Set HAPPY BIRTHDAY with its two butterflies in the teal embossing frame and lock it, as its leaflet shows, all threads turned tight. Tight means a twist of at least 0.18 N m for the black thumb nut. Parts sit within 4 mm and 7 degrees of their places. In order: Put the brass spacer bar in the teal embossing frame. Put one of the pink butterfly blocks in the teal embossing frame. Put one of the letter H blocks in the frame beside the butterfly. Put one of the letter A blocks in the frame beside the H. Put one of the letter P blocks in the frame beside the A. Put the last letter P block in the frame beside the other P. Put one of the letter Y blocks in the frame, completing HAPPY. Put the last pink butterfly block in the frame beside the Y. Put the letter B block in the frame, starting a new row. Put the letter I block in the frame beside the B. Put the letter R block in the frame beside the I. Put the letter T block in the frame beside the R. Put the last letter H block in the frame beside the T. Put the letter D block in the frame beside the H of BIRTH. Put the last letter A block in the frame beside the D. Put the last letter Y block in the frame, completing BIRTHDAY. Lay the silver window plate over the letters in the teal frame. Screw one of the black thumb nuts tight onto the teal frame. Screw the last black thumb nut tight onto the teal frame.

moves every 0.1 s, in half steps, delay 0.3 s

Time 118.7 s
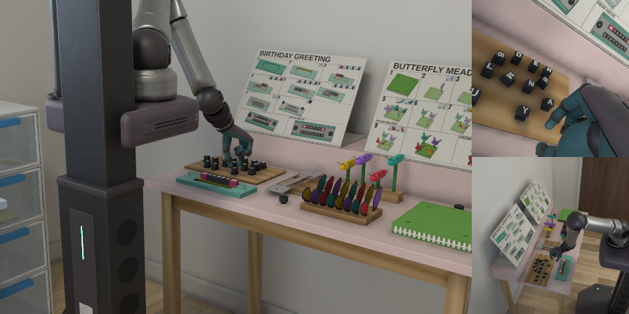C516 R499630703498600501578500563009t515529625i515564625m506544573r490539564l479539559e441500695

R494496619500540497500
R495496596500538497500
R499498558500544497500
R500498527500560500500
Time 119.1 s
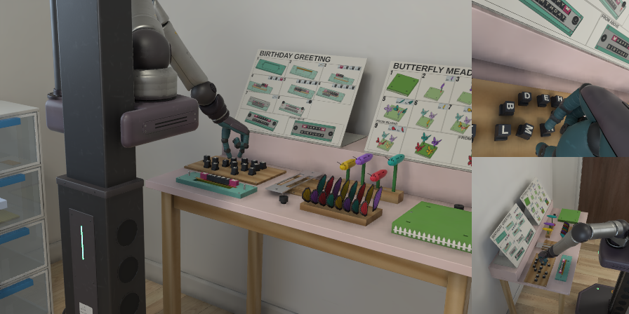C516 R499630730499600501594500535009t515529625i515564625m506544574r490540566l479539559e425508696

R500498507501588502500e475582506
R500498500501610502500
R499500496500610500500
R501500494499592498500
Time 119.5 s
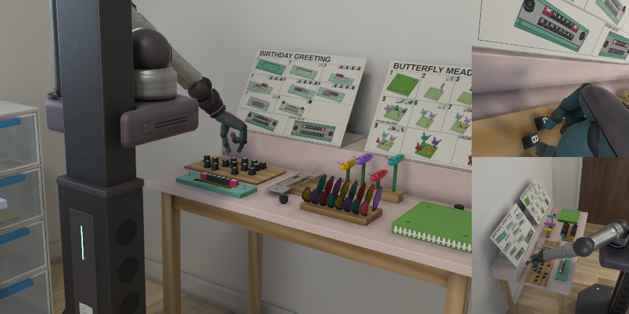C516 R498630743501600501600499510009t515529625i515564625m506544574r490540566l479539559e415522697

R501498494500558500500
hold
hold
hold
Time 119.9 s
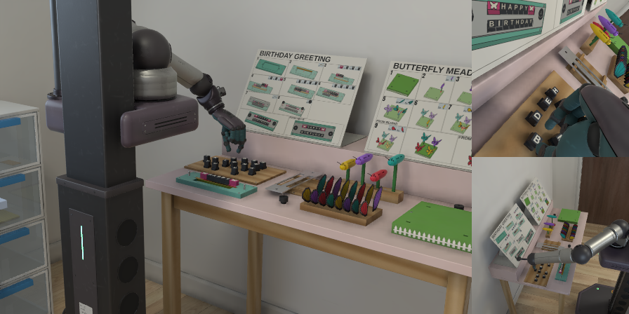C516 R498630743501600502591500458009t515529625i515564625m506544574r490540566l479539559e416534700

hold
R500514497498500501500
R500530497
R500538497497502500500
